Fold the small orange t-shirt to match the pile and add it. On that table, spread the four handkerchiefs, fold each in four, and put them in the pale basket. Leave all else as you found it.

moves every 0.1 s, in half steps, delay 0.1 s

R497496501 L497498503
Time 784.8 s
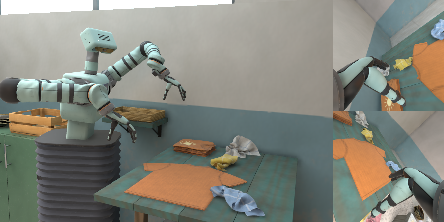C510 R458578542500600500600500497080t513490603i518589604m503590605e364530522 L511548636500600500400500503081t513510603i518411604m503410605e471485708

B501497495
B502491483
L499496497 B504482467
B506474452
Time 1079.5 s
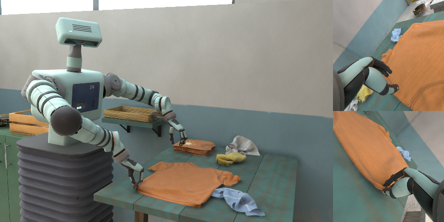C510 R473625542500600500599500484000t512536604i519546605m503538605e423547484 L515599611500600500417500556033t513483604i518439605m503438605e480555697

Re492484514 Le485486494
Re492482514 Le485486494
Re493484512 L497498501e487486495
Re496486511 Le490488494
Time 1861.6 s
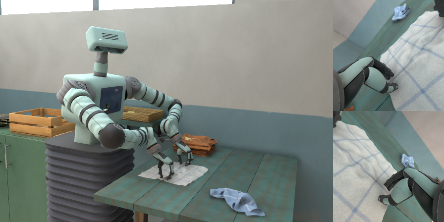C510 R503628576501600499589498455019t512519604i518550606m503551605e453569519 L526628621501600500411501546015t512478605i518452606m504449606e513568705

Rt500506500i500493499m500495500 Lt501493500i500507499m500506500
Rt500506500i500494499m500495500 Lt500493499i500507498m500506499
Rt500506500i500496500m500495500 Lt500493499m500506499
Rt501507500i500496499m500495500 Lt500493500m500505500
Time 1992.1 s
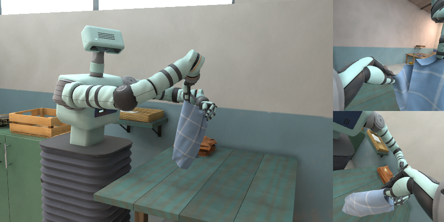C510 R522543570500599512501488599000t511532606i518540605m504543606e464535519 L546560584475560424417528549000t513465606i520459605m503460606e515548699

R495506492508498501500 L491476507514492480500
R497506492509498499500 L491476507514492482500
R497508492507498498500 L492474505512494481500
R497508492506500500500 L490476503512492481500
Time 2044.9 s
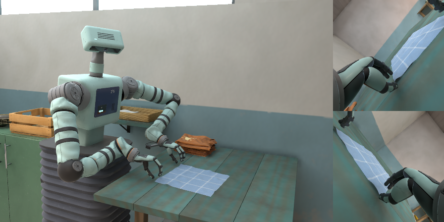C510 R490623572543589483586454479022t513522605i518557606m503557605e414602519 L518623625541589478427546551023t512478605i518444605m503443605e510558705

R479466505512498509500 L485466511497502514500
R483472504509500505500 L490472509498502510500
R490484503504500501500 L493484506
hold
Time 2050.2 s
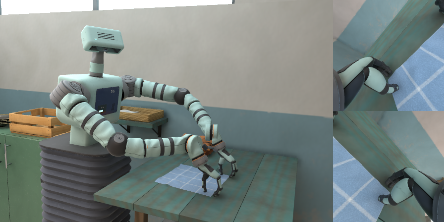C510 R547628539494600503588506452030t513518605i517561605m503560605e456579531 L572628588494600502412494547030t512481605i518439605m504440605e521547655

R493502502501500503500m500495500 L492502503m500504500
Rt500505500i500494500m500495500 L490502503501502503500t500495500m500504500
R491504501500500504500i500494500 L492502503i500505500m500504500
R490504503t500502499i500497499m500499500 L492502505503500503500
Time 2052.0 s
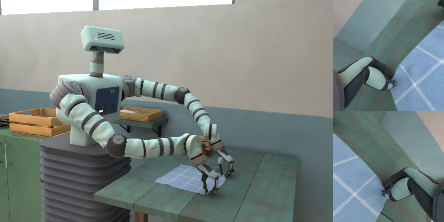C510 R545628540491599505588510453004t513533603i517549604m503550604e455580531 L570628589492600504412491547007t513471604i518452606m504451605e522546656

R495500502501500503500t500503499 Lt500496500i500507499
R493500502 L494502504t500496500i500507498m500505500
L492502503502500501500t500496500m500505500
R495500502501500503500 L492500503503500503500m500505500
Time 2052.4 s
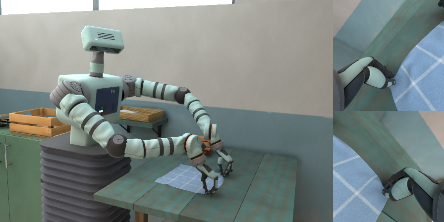C510 R544628541490599505587511453000t513535602i517548604m504548604e455581531 L569628590491599504412490547000t513469605i518457606m504456605e522546657

Ri500499500 L492500503t500498499m500505499
R496498500 Lt500493498m500501499
Rm500499500 Lt501488496i499506497m500502498
L495500502t501487496i499507497m500502498
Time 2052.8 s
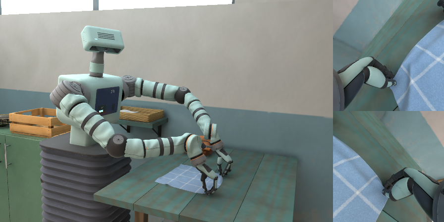C510 R544628541489599505587512453000t513535602i518547604m503548604e455581531 L569628590489599505412488547000t513470605i518458605m504458605e522546657

hold
Rt500502500 L497500503
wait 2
Ri500498500m500499500
hold
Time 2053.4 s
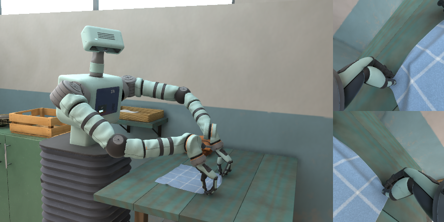C510 R544628541489599506587512453000t513535603i518547604m503547605e455581531 L568628590489599505412488547000t513469605i519458605m504457605e522546657

hold
R498496499t500503499m500498499 L497496501
R498494499499500497500i500498499 L497492501501500498500
R500486500498500495500 L497486501500500496500
R499480502498500495500m500499500 L496480500497500497500
R497478501498500495500e503490493 L496476499497500497500
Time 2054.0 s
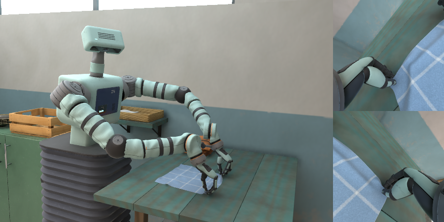C510 R544627540491599505588510453000t513536603i518547604m503546604e455581530 L569627590491599505412490547000t513468605i519458605m504458605e522544658

R498476499498500495500e504490491 L500474500498500495500
R501474498498498495500 L500474500496498494500
R501474498498498495500 L500474500496498494500e502484501
R500476500497498497500 L500476500
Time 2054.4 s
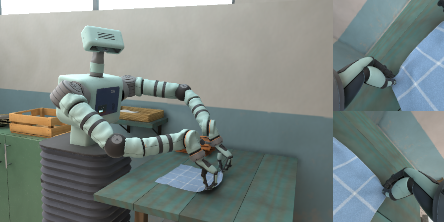C510 R545622540495600502588506453000t513536603i518547604m503545604e454579528 L569622590495600502412495546000t513468605i519458605m504458605e523540660

R500482500499498497500 L498482499499498497500
L498490499
R497494501
hold
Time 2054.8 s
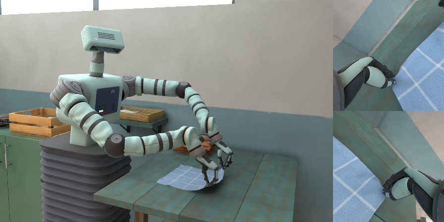C510 R545619540497600502589504454000t513536603i518547604m503545604e454579528 L570619590497600501411497546000t513468605i519458605m504458605e523538660

hold
hold
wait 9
R504494501 L501492503
R509488504500498500500 L506488507500498500500
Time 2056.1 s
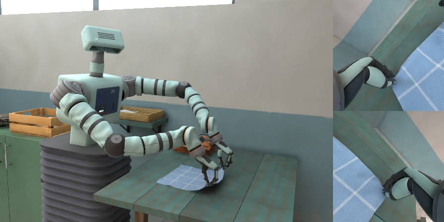C510 R546619540496600502589504454000t513536603i518547604m503545604e455579528 L570619590496600501411496546000t513468605i519458605m504458605e523538660

R517484507499496502500 L512484509502496501500
R521480506501496503500 L515480510501496503500
R521478506501496503500 L515478510501496503500
R519476507501496503500 L513478510501496503500
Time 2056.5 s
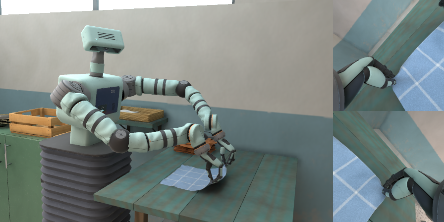C510 R551616542494600502590506457000t513536603i518547604m503545604e460574531 L573615592495600502410495543000t513468605i519458605m504458605e523537661

R515476506500496500500 L512476509502496501500
R513476505501494498500 L512476509501494498500
R513476505501496498500 L510476508
R513474505499496497500 L508474507499496497500
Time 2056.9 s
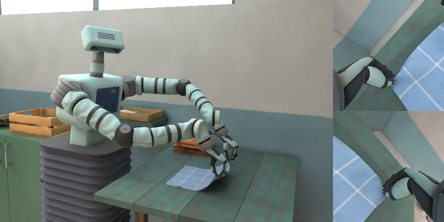C510 R555611543494600502591506460000t513536603i518547604m503545604e463570533 L577611594495600502408494540000t513468605i519458605m504458605e523535661

R510474506497496497500 L506474507499496497500
R509474505499496497500 L506476507499496497500
R505478504499496497500 L504478506499496497500
R501484503499498497500 L501482503
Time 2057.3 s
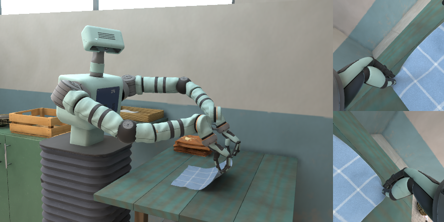C510 R557606544496600501593504463000t513536603i518547604m503545604e465567534 L579606595496600501407497537000t513468605i519458605m504458605e523532663

hold
hold
hold
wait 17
R492494503499500497500 L492494505499498497500
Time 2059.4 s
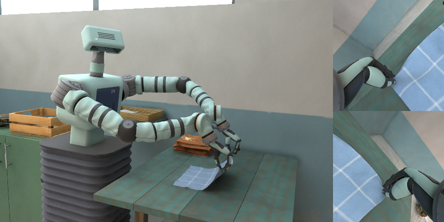C510 R558606544496600501593504463000t513536603i518547604m503545604e465567534 L579605595497600501407497537000t513468605i519457605m504458605e523532663

R484492507500500496500 L483492511498498495500
R476490512498500493500 L476492517498496493500
R470490516497500492500 L472492521497496492500
R466494515497502492500 L470490523497496490500e499484525
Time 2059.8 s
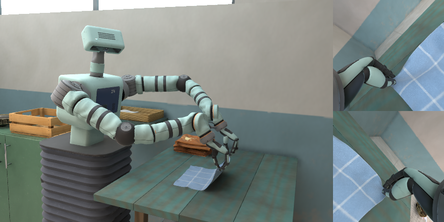C510 R554604546501600499593499463000t513536603i518547604m503545604e461572531 L575605598501600499406501534000t513468605i519457605m504458605e523529669

R466494515497502490500 L469492520497496490500
R466496515495502490500 L467496517497496492500
R466496515495502490500e475520486 L464498516498496493500
R464498516495500485500 L461500517499498491500
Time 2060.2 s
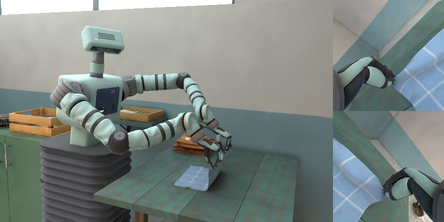C510 R548604549509600496592490462000t513536603i518547604m503545604e455578527 L569604602508600496405509531000t513468605i519457605m504458605e522527675

R459500516492500482500 L461500517498500489500
R459502516492500482500 L462502515495500490500
R461504517492500482500 L462502515495500490500
R462506515493500484500 L462506515497500490500
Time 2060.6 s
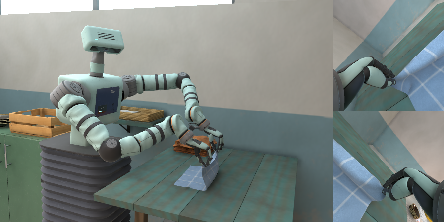C510 R540604553522597490590476463000t513536603i518547604m503545604e447586525 L561604605516598494406518531000t513468605i519457605m504458605e521529681

R463510513495500485500 L463508513497500490500
R463514513493500484500 L463514511497500490500
R464518514492500486500e471520493 L465518512497500490500e500518504
R467520513494500487500 L467518513497500490500
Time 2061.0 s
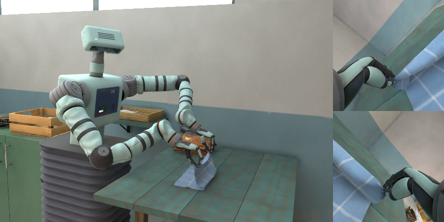C510 R532607556534593485586463464000t513536603i518547604m503545604e439592524 L553607608524597491408526530000t513468605i519457606m504458605e521532684

R469520514496500488500 L468520511497500490500
R470520512495500490500 L470522512498500493500
R472522511497500492500 L472522513500500496500
R472522511498500495500 L472522511500500496500
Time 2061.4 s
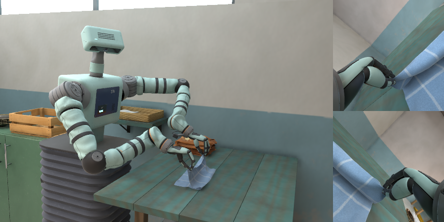C510 R526612558542589482582454466000t513536603i518547604m503545604e433596524 L547612611530595490410532530000t513468605i519457606m504458605e521538685

R473522509498500495500 L473522509498500495500
R477522508496500494500 L476522508498500495500
R480520507498500495500e486506497 L479520509e500520496
R480518507500500496500e489504496 L482518508499500497500
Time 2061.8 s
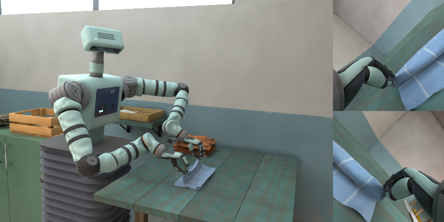C510 R521618561546587480580450467000t513536603i518547604m503545604e429599524 L542618613533594488411535529000t513468605i519457606m504458605e521544686

R483516506499500497500 L483516504
R485516505499500497500 L483514504499500497500
R487514506499500497500 L487512506
R490510505 L490510505
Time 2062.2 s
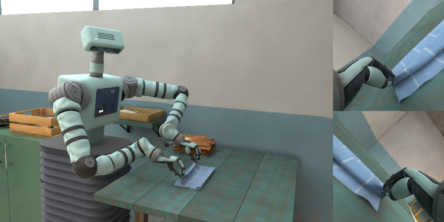C510 R517622562548585480579448467000t513536603i518547604m503545604e426600524 L539622614535593487412537529000t513468605i519457606m504458605e520548686

R493506502499500497500 L493506502
L496502500
hold
hold
